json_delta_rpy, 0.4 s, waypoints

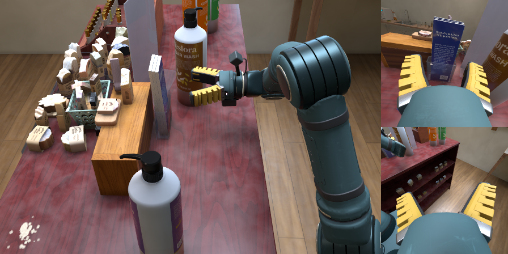R 384 -93 244, 59 73 -35, 81 -56 19, 87. L 353 559 140, -19 98 -5, 98 19 0, 71. Camera -420 376 700, 73 18 -66, 23 -97 -2

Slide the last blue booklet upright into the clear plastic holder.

{"done": true}
